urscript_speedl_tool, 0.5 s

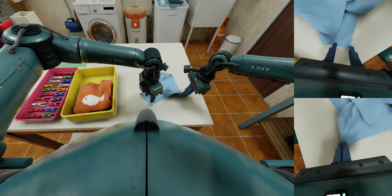R 194 444 336, -33 94 0, -11 -3 99, 2. L 13 431 309, -2 100 1, 53 2 -85, 36. Base. Head 0 55. Camera 1355, 0 82 57, 100 0 0

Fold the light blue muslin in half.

speedl(in_tool([-0.004, 0.000, 0.000, -0.02, 0.18, 0.00]), a=5) # right
rq_move(255) # right
speedl(in_tool([0.002, 0.023, 0.042, 0.02, 0.00, -0.05]), a=5) # left
rq_move(171) # left
set_base([0.000, 0.000, 0.000])
set_head([0.00, 0.00])
